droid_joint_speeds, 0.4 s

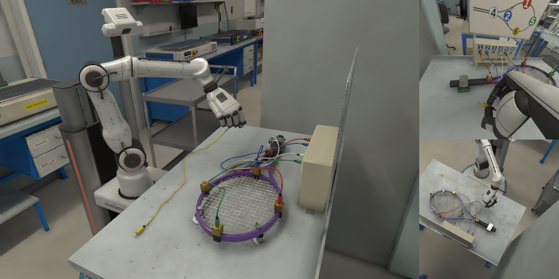R joints -49 -18 118 -52 70 80, 432 296 128, 10 36 -93, 85 -52 -11, 0, tips 25 53 154, 26 77 157, 9 64 88, -15 61 79, -31 60 72. Torso joints 288. Base. Camera 870 -755 619, -43 79 -44, 89 46 -5

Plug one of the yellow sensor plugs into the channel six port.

[0.48, -0.09, -0.13, 0.01, 0.33, -0.10, 1.00, 0.000, 0.000, 0.000, 0.000, 0.000, 0.000, 0.000, 0.000, 0.000, 0.000, 0.000, 0.000, 0.000, 0.000, 0.000, 0.000, 0.000, 0.000, 0.000]
